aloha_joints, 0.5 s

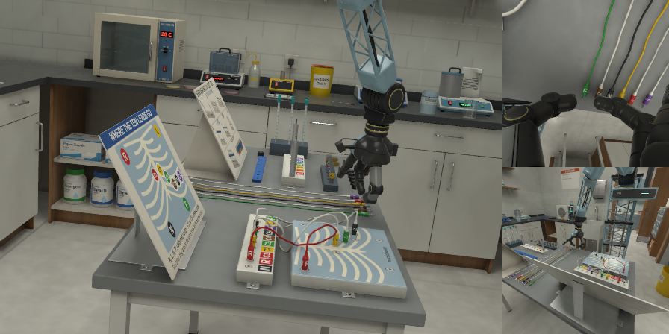R joints 16 81 -34 117 -57 -34 121, 355 -393 857, 0 -12 -99, 2 -99 12, 25, tips 0 -25 158, 30 125 157, 0 23 160, -30 125 157. Torso joints 828. Camera 909 1137 1298, -15 -96 -24, -99 13 9
[0.273, 1.420, -0.600, 2.049, -0.992, -0.587, 2.104, 0.16, 0.000, -0.025, 0.158, 0.030, 0.125, 0.157, 0.000, 0.023, 0.160, -0.030, 0.125, 0.157, 0.828]

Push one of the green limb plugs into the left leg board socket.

[0.280, 1.457, -0.590, 2.015, -0.969, -0.586, 2.089, 0.16, 0.000, -0.025, 0.158, 0.030, 0.125, 0.157, 0.000, 0.023, 0.160, -0.030, 0.125, 0.157, 0.828]
